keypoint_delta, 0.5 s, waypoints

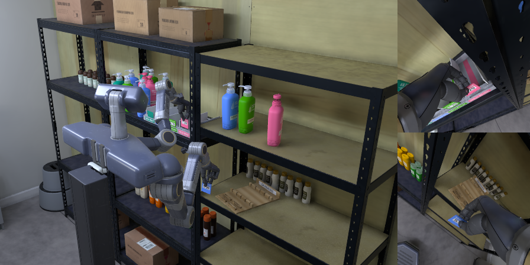R 39 948 1723, -7 99 -8, 62 11 78, 0, tips 15 39 124, 23 53 125, 6 52 125, -10 43 56, -22 42 51. L -77 728 2053, 5 100 5, -72 7 -69, 0, tips 15 -40 124, 23 -54 125, 6 -53 124, -10 -43 56, -22 -42 51. Base. Camera 1139, 0 37 93, 100 0 0

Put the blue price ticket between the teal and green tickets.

R500500500497499497503500504t500512496i499493497m500494497r500500500l500500500 L499505501501499497501500497t501487495i499506498m500507497r500500500l501501500 B500500500
